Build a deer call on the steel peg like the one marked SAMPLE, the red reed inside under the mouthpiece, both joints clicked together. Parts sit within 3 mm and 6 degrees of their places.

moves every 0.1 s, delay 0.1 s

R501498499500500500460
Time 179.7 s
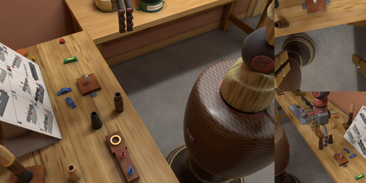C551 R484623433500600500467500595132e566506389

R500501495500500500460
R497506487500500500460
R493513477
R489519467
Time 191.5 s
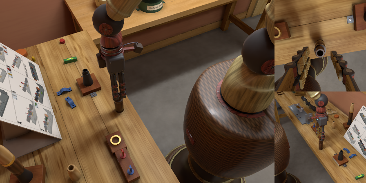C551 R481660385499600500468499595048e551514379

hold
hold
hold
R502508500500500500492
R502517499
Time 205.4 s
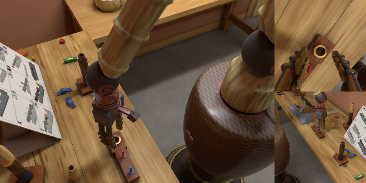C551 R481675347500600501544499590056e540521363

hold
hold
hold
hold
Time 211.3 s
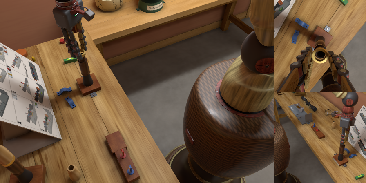C551 R447642416500600500544500590034e534520392

R502503499
R501504500
R501505500
R501504499
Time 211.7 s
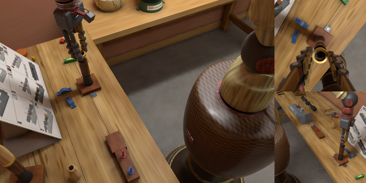C551 R447644416501600500544500590034e533521392

R502504499
R502503499
R502504499
R501504499
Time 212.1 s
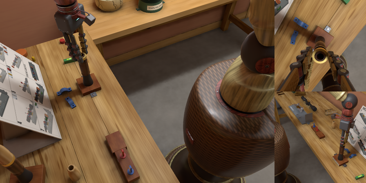C551 R447646416500600500544500590034e532521392

R501505500
R501504500
R502504499
R502502499
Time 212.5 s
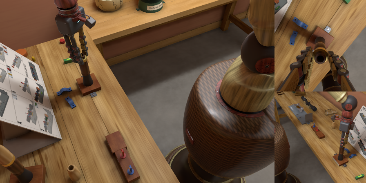C551 R447649416501600500544500590034e531522392

R502498499
hold
hold
hold
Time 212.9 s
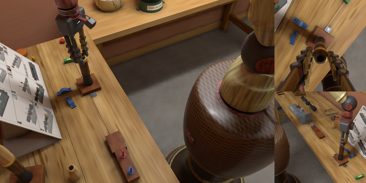C551 R447649416500600500544500590034e531522392

hold
hold
R501498499500500500514
hold
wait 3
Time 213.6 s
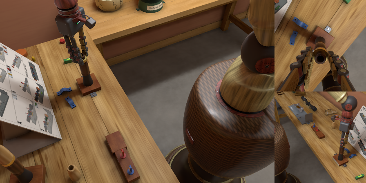C551 R447649415501600500544500590037e531522392

hold
hold
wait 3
R502489500500500501488
R502477499
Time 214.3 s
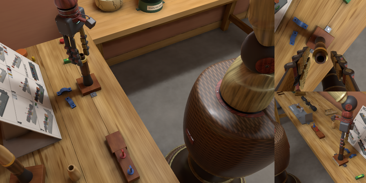C551 R447649415501600500544500590048e532522392

R504464493500502500500
R509461484500504499500
R515473470500506500500
R521490458500508500500
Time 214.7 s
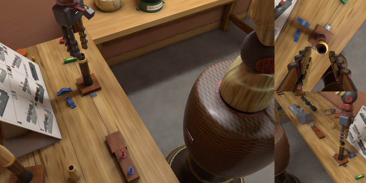C551 R449635411500600500547500588036e540515388

R524507452500509499500
R523514452500510500500
R523520453500511500500
R523521455499512500500
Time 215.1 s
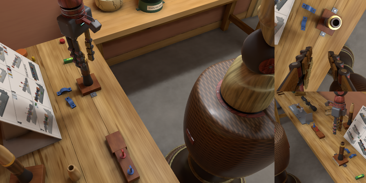C551 R459639392500600501559500581036e547513380

R523522455499512500500
R523521455499512500500
R523522454499511500500
R522521455499511500500
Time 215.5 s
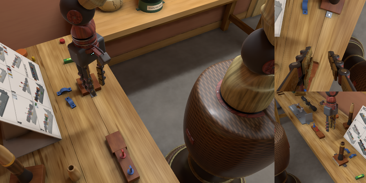C551 R468649373500600501572500569036e549513374

R522522455499511500500
R522522455499511500500
R523522455499510500500
R522521457499509500500
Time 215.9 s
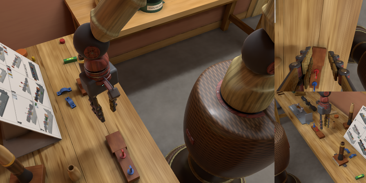C551 R477659354500600501582500557036e549515367

R520519461499508500500
R517516466499506500500
R512512475499504500500
R508507484499502500500
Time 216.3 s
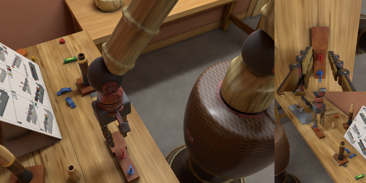C551 R485667338500600501588500548036e548517360

R505503493
hold
hold
hold
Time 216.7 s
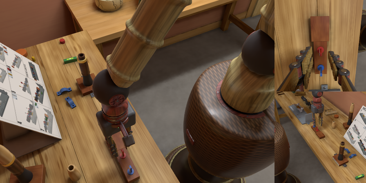C551 R487668335500600501588500547036e548518359

hold
hold
R500499502
hold
R500499502
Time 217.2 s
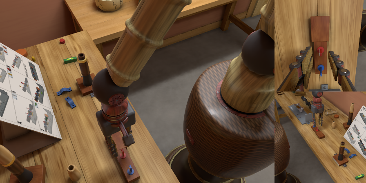C551 R487668335500600500588500547036e547518359

hold
hold
R501505502500500500486
R501512503
R501519503
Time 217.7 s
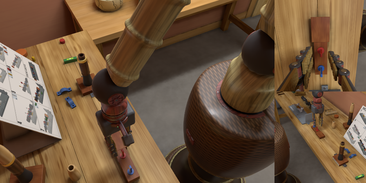C551 R487670336500600500588500547036e545519359

R500520501
R501518501
R501512501
R501505501
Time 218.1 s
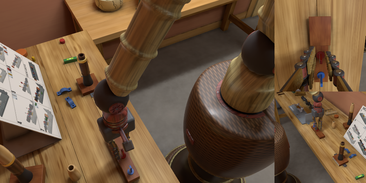C551 R486678336500600500588499547022e540523357

hold
hold
R501499502500500500485
hold
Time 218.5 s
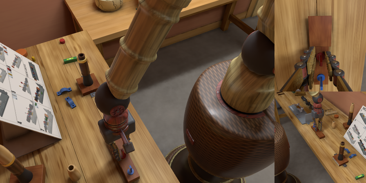C551 R486679336500600500588500547022e540523357

hold
hold
hold
hold
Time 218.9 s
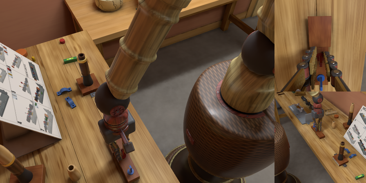C551 R486680336500600501588499547008e540523357

hold
hold
R500490501499500500497
R500481502
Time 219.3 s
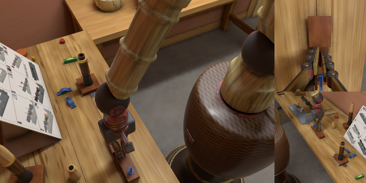C551 R486679336500600500588500547005e541523357

R497474509
R493473520
R485473533
R480474542
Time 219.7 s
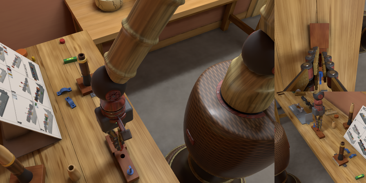C551 R483668343500600499588500547004e546518363

R477474547
R478474548
R478474548
R479475548
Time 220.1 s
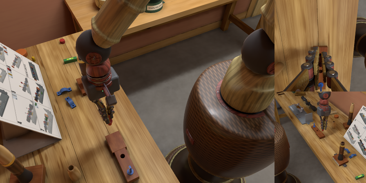C551 R473658362500600499588500547004e547515371

R478475548
R478474548
R478474548
R479475548
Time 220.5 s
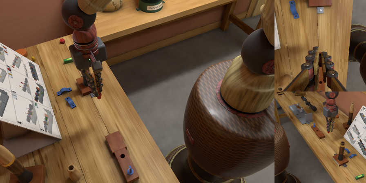C551 R464647382500600499588500547004e546514378

R478475548
R478474547
R478474547
R479476546
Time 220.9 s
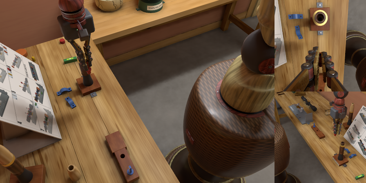C551 R454637402500600499588500547004e542515385

R481483543
R483491537
R490503523
R496510510
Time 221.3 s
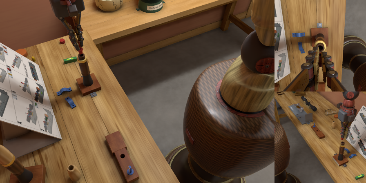C551 R446634417501600499588500547004e536518392

R501508501
hold
hold
R501499499
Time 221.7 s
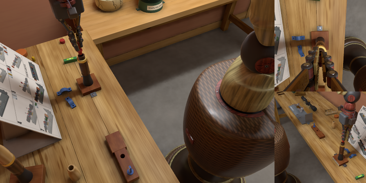C551 R446636417500600500588500547004e535518392

hold
hold
hold
R502498498
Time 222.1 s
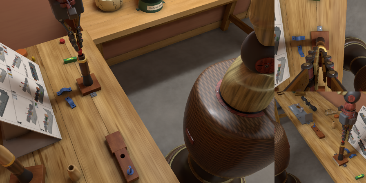C551 R446636417500600500588500547004e535519392

hold
hold
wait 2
R502500499
R502501499
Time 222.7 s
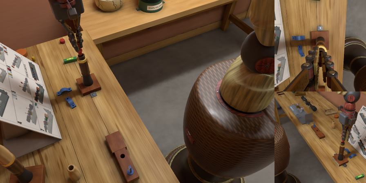C551 R446636417500600500588500547004e535519392

R502502499
R501503499
R502504499
R502503499
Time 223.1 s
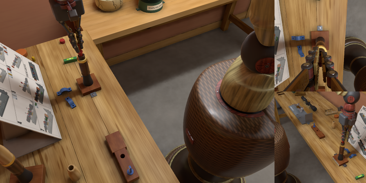C551 R446638417500600500588500547004e534519392

R502503500
R501503500
R501504499
R501503499
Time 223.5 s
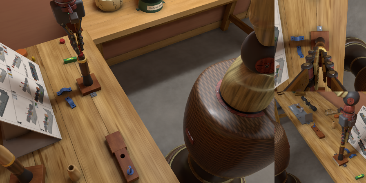C551 R446640417500600500588500547004e534520392

R502503499
R502503499
R502498499
hold
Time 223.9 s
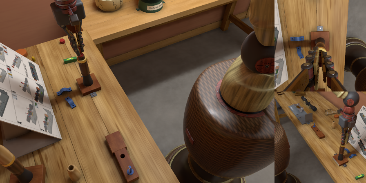C551 R446641417500600500588500547004e533520392

hold
hold
hold
hold
R501498500500500500515
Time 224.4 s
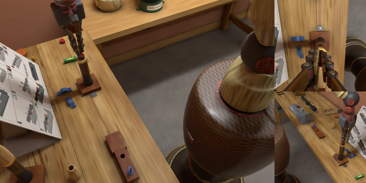C551 R446641417500600500588500547004e533520392

hold
hold
R502498499
hold
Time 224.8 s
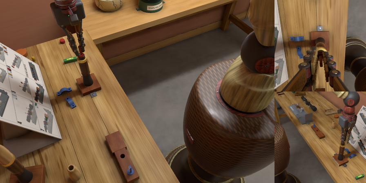C551 R446641417501600500588500547019e533520392

hold
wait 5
R502497499
hold
hold
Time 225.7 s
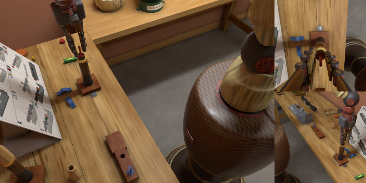C551 R446641417500600500588500547021e534520392

hold
R501488500500501500531
R501476499
R502460497500500501500
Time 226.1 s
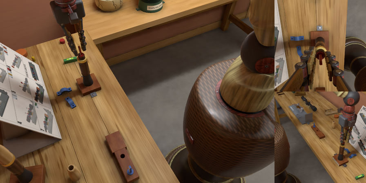C551 R446637417500600500589500546021e535519392

R503454491
R502460475
R501476457
R501496446
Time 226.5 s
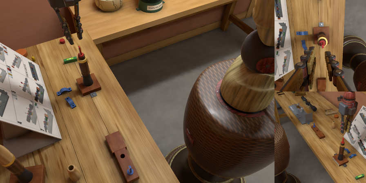C551 R447622408500600500588500547026e542513387

R501509445
R502519447
R503522448
R503525449
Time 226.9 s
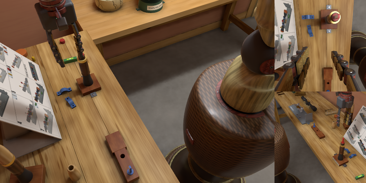C551 R447629385500600500588500547052e541514379

R503526449
R503528450
R502528450
R502527450
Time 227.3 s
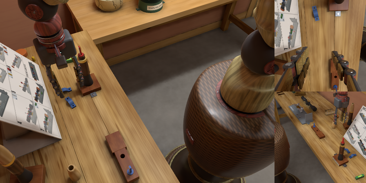C551 R448640364500600500588500547052e537517372

R502527450
R502527451
R502527451
R503527451
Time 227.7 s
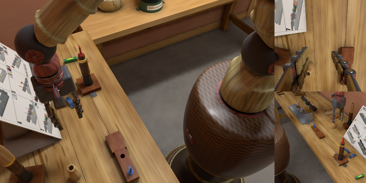C551 R449652343500600500588500547052e531522363

R502527452
R501524456
R501521462
R501515472
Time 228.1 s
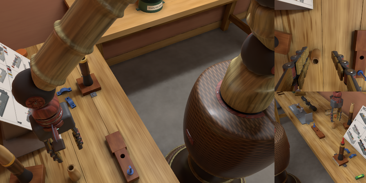C551 R449663324500600501588499547052e526528353

R501509482
R501504492
hold
R501498502500500500500
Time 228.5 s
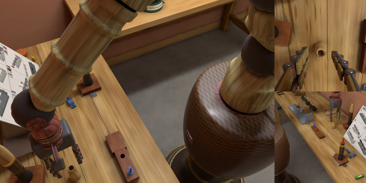C551 R450666319500600500588500547052e525530350

R501498502
hold
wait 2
R500498502
R500498503
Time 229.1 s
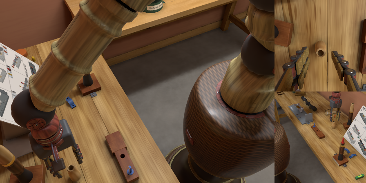C551 R450666319500600500588500547052e525530350

hold
R500499502
hold
hold
R502505501500500500492
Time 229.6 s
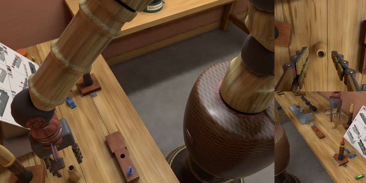C551 R449666319500600500588500547052e524531350

R503512501
R503518501
R501520500
R500517501
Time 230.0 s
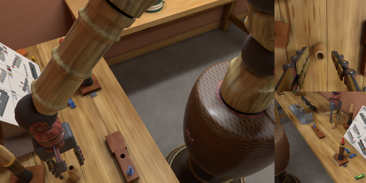C551 R450672319501600501588499547051e522534349

R501512501
hold
R502500501
hold
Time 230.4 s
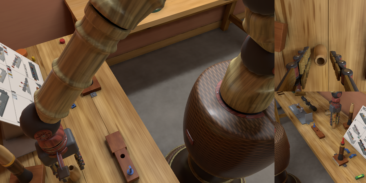C551 R450677319500600500588499547044e520536348

R501499502500500500473
hold
R500498501
hold
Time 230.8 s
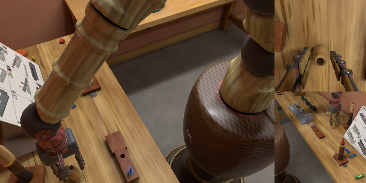C551 R450677319500600501588499547041e520536348

hold
hold
hold
hold
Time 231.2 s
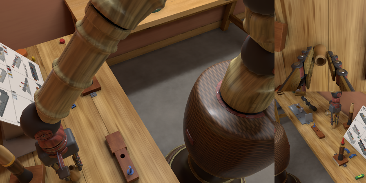C551 R450677319500600501588499547029e520536348

hold
hold
hold
hold
R501489504
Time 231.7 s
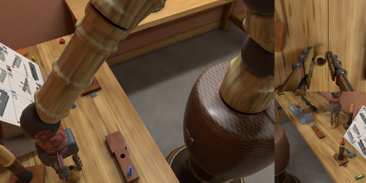C551 R450677319500600501588499547029e520536348

R501478508
R500468520
R500466533
R500466543
